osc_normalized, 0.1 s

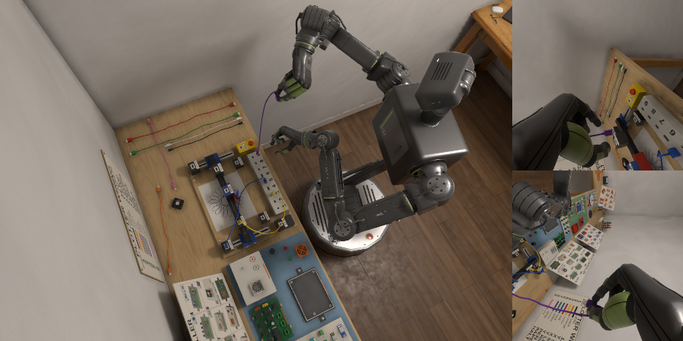R 507 -89 551, 74 20 -64, -25 97 1, 1, tips 16 36 125, 16 58 126, 7 45 65, -10 42 58, -21 41 53. L 497 -77 223, 69 18 -70, -25 97 0, 16, tips 15 -25 125, 15 -69 126, 7 -43 74, -10 -40 66, -21 -39 60. Base. Camera 705 488 1424, -9 -37 -92, -99 17 3

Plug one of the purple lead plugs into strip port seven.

[0.000, 0.000, 0.000, 0.000, 0.000, 0.000, 1.00, 0.000, 0.000, 0.000, 0.000, 0.000, 0.000, 0.000, 0.000, 0.000, 0.000, 0.000, 0.000, 0.000, 0.000, 0.000, 0.000, 0.000, 0.000, 0.000, 0.000, 0.000, 0.66, 0.000, 0.000, 0.000, 0.000, 0.000, 0.000, 0.000, 0.000, 0.000, 0.000, 0.000, 0.000, 0.000, 0.000, 0.000, 0.000, 0.000, 0.000]
